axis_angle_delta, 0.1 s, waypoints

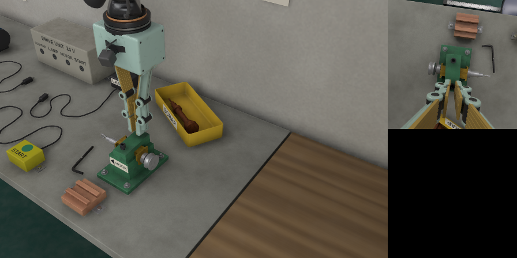R 618 552 921, 0 0 -100, -100 1 0, 10. Camera 1135 33 1482, -45 64 -62, 82 58 1

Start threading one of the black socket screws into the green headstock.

position: 0.1 0.0 -0.5; rotation: 0.00 0.02 -1.00 8.5; gripper: 0.8
